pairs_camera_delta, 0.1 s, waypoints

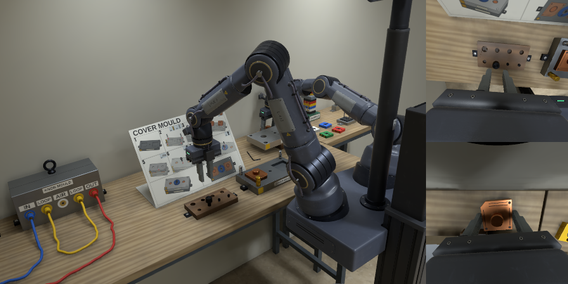R 287 -73 1826, -4 85 53, 78 -30 54, 68. L -25 117 1204, 7 91 41, 83 -28 47, 25. Base. Camera 732, -7 -91 -41

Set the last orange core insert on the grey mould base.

R: position x=-1 y=-17 z=-8 rotation rx=+0.0 ry=-0.1 rz=+0.0 grip=-10 | L: position x=+0 y=+0 z=+0 rotation rx=-0.3 ry=+0.5 rz=+0.3 | base forward=+0 left=+0 turn_left=+0.0
